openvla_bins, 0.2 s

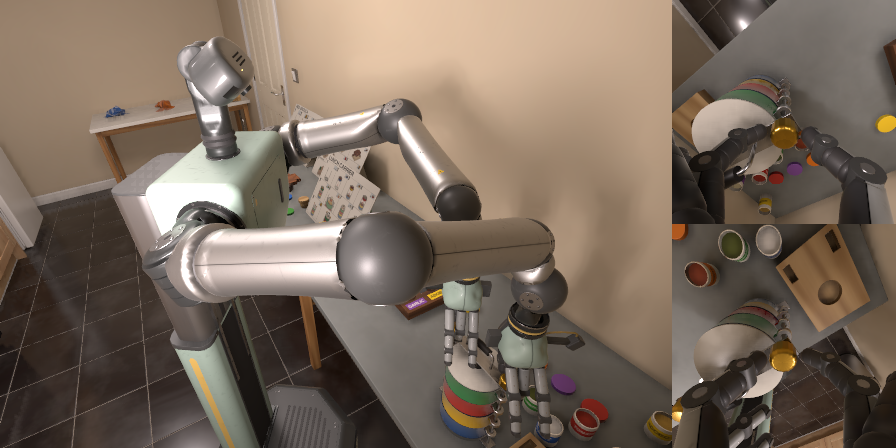R 326 293 685, 6 83 55, -6 55 -83, 33, tips 0 -26 145, 23 102 129, 0 24 146, -23 102 130. L 265 225 798, 7 84 54, 20 -54 82, 32, tips 0 26 145, 23 -102 129, 0 -24 146, -23 -98 133. Base. Camera 1665, -7 -83 -55

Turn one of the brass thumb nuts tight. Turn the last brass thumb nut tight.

128 128 128 128 128 128 53 128 130 128 128 128 128 128 125 128 128 128 128 128 128 128 128 128 128 53 128 125 128 128 128 128 128 131 128 128 127 127 128 128 128
